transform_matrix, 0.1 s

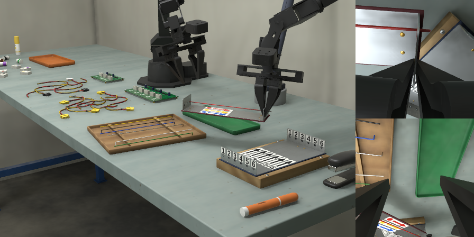R 328 -10 131, -8 33 -94, -100 2 9, 50. L 348 275 96, 26 8 -96, -47 88 -5, 1. Camera 1218 1020 427, -60 -74 -29, -77 64 -2
right matrix: -0.049 -0.996 -0.079 0.328 -0.943 0.020 0.333 -0.010 -0.330 0.091 -0.940 0.131; gripper: 0.050
left matrix: -0.843 -0.467 0.265 0.348 -0.464 0.882 0.080 0.275 -0.271 -0.055 -0.961 0.096; gripper: 0.001

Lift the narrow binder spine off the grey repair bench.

right matrix: -0.050 -0.996 -0.080 0.328 -0.943 0.021 0.333 -0.002 -0.330 0.092 -0.939 0.125
left matrix: -0.901 -0.338 0.273 0.353 -0.340 0.940 0.043 0.275 -0.270 -0.054 -0.961 0.096; gripper: 0.000
